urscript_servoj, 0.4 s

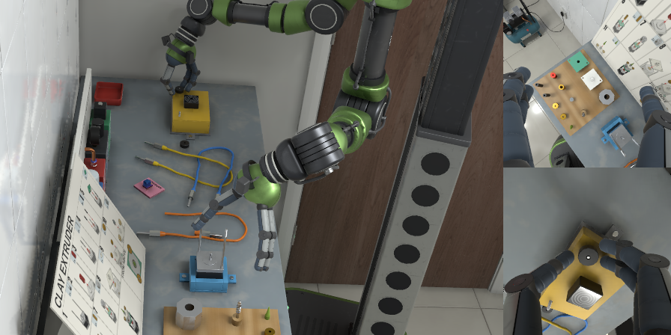R joints 7 13 68 37 -66 106, 569 -223 64, -1 -3 -100, -56 -83 3, 30, tips 0 -25 145, 12 23 147, -12 23 146. L joints 80 -12 127 47 -92 74, 249 583 284, 23 51 -83, 91 -42 0, 126, tips 0 75 145, 12 -74 147, -12 -74 147. Torso joints 845. Base. Camera 91 1661 1281, 10 -79 -60, -97 -21 12
servoj([0.1218, 0.2267, 1.1886, 0.6458, -1.1497, 1.8546]) # right
rq_move(194) # right
set_thumb([0.000, -0.025, 0.145]) # right
set_index([0.012, 0.023, 0.147]) # right
set_middle([-0.012, 0.023, 0.146]) # right
servoj([1.3927, -0.2169, 2.2164, 0.8196, -1.6066, 1.2962]) # left
rq_move(0) # left
set_thumb([0.000, 0.075, 0.145]) # left
set_index([0.012, -0.074, 0.147]) # left
set_middle([-0.012, -0.074, 0.147]) # left
set_torso([0.845])
set_base([0.000, 0.000, 0.0000])

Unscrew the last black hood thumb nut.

servoj([0.1197, 0.2346, 1.1845, 0.6392, -1.1740, 1.8408]) # right
rq_move(216) # right
set_thumb([0.000, -0.018, 0.145]) # right
set_index([0.012, 0.015, 0.147]) # right
set_middle([-0.012, 0.017, 0.146]) # right
set_base([0.000, 0.000, 0.0001])
